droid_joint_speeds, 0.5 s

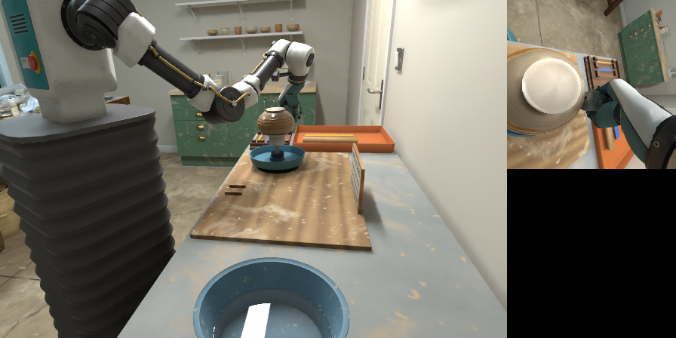R joints 40 18 80 38 -102 -71, 568 -320 161, 13 -26 -96, 33 92 -21, 0, tips 16 47 120, 23 59 125, 4 56 124, -12 52 121, -27 55 109. Torso joints 449. Base. Camera -406 -890 412, 73 58 -36, 60 -80 -5

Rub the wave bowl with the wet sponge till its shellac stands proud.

[0.16, 0.01, -0.54, 0.00, 0.04, -0.01, 1.00, 0.000, 0.000, 0.000, 0.000, 0.000, 0.000, 0.000, 0.000, 0.000, 0.000, 0.000, 0.000, 0.000, 0.000, 0.000, 0.000, 0.000, 0.000, 0.001]
